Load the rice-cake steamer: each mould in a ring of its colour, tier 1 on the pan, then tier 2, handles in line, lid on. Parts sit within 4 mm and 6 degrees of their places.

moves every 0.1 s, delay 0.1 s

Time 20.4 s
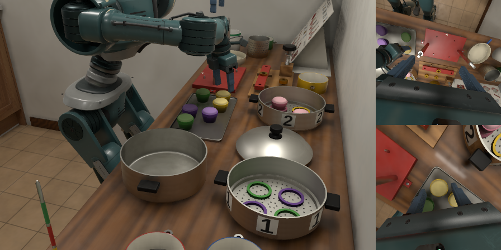C530 R527621536516598509553499415062e501555460 L524565587499600501532500595110e495519655

hold
hold
hold
R500509500
R499519501
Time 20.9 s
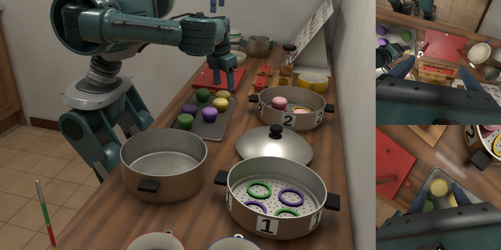C530 R527622536516598509553499415062e501556460 L524565587499600500532500595110e495519655

R499524501500501501500
R499522500
R500514500
hold
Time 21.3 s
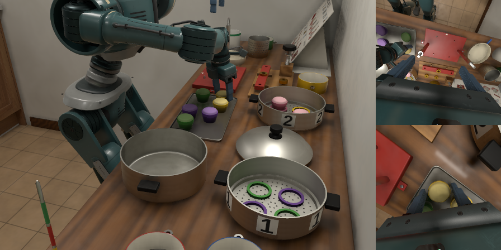C530 R527630536515599509552500415062e501561461 L524565587499600501532500595110e495519655

hold
R500500500500500500487
hold
hold
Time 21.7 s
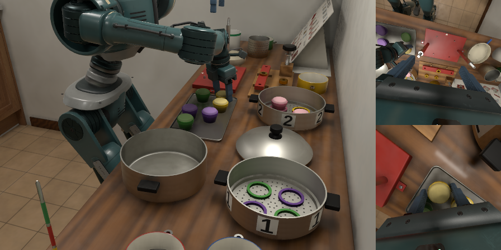C530 R527631536515599509552500415055e501561461 L524565587499600501532500595110e495519655

hold
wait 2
R500495500
R502489498
R510479493
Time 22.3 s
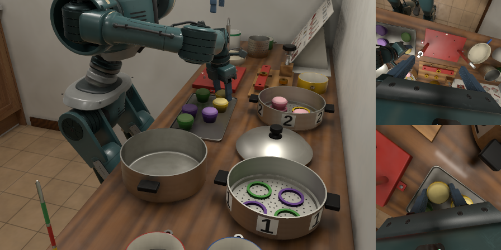C530 R527629536515598509552500415051e501560460 L524565587499600500532500595110e495519655

R520471485
R534466476
R544466468
R550473463
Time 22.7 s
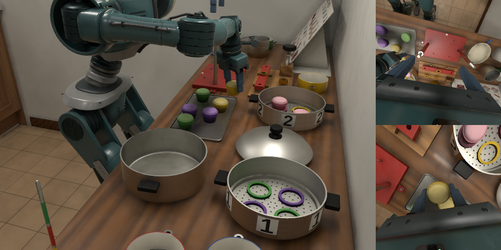C530 R540615526515598509552500415051e499553455 L524565587499600501532500595110e495519655

R552482462
R551491463
R547497465
R536503473499499500500
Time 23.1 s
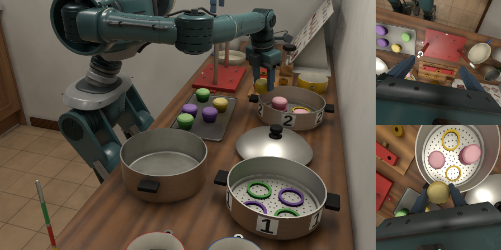C530 R561610510515598510552501415051e499552454 L524565587499600500532500595110e495519655

R524506482
R513506491
R505503497
hold
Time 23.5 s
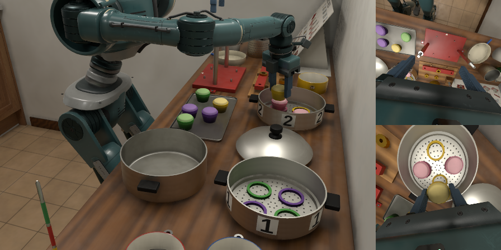C530 R568612505514599509553500415051e500554457 L524565587499600501532500595110e495519655

hold
hold
R500500500
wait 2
R500507500
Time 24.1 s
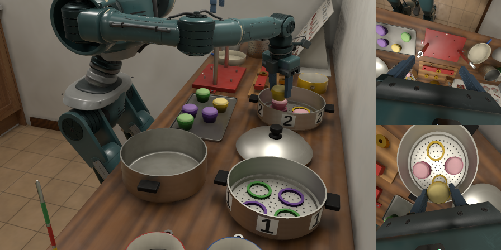C530 R568612505515599509553500415051e500554457 L524565587499600501532500595110e495519655

R500516500
R500527500
R501533500
R501531500
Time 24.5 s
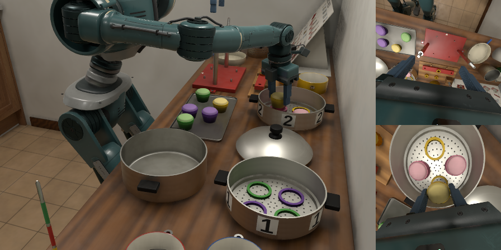C530 R568620505515599509553500415051e500557457 L524565587499600501532500595110e495519655

R500525500
R500517500500501499500
R500510500500501500511
R500505500
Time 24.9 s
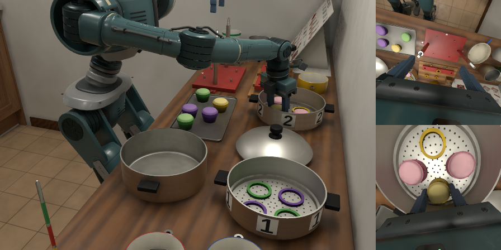C530 R568629505515598509552500415051e500563459 L524565587499600501532500595110e495519655

hold
hold
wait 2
R500494500
R500488500
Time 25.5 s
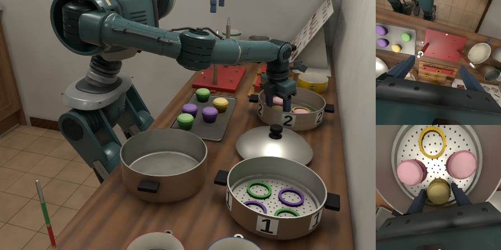C530 R568630505515599509552500415062e500564459 L524565587499600501532500595110e495519655

R500477500
R499470501501500499500
R491469503501501498500
R481476506502502497500
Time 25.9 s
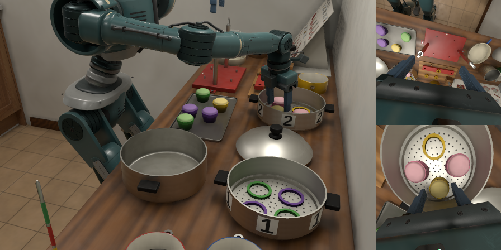C530 R568620506516598509552500414062e499557456 L524565587499600500532500595110e495519655

R467486511503504495500
R456495515505505492500
R446503518506506490500e483494468
R442506519506506490500e485499476
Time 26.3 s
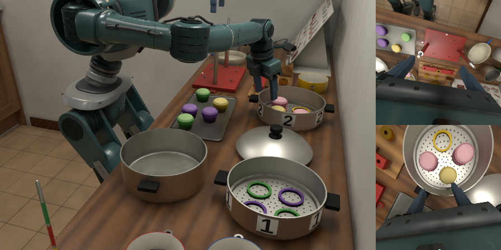C530 R553615511526596513547499412062e493554443 L524565587499600500532500595110e495519655

R443509520505506491500e489505483 Le500500500
R448510518505505492500
R460509514504504494500
R472507510503503496500
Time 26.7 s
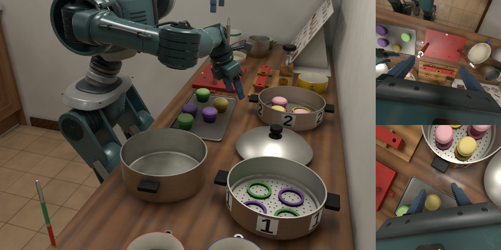C530 R530619519540590517539500408062e490558438 L524565587499600500532500595110e495519655

R486504505501502498500
R495501502
R499500501500500500500
hold
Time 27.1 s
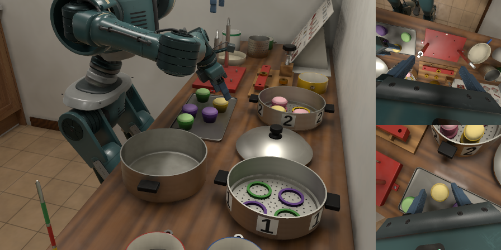C530 R525620521543589517537500407062e490559439 L524565587499600500532500595110e495519655

hold
hold
R500510500
R499520500
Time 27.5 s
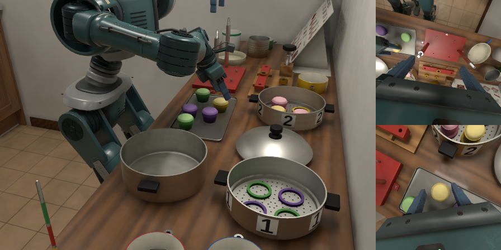C530 R525622521543589517537500407062e490560439 L524565587499600500532500595110e495519655

R499524500e500512502
R499522500
R499514500
R499505500
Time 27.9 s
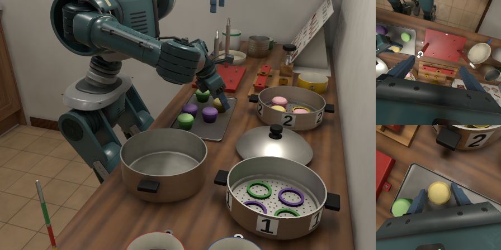C530 R524630521543589517537500407062e490565440 L524565587499600500532500595110e495519655

hold
R500500500500500501487
hold
hold
